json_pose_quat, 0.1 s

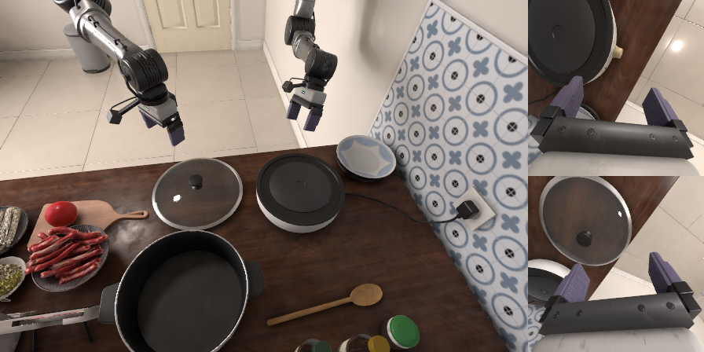R 531 -320 206, 0 0 -100, -78 -63 0, 94. L 494 83 153, 36 -32 -88, -93 -23 -30, 94. Base. Camera 1117 -194 705, -60 16 -78, 21 98 4
{"right": {"position": [0.531, -0.320, 0.206], "rotation": [0.001, -0.903, 0.430, 0.001], "gripper": 0.094}, "left": {"position": [0.494, 0.083, 0.153], "rotation": [0.009, 0.743, -0.621, 0.250], "gripper": 0.094}, "base": [0.000, 0.000, 0.000]}

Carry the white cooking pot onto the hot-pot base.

{"right": {"position": [0.546, -0.332, 0.183], "rotation": [0.001, -0.864, 0.503, 0.002]}, "left": {"position": [0.504, 0.041, 0.146], "rotation": [0.075, 0.742, -0.622, 0.240]}}
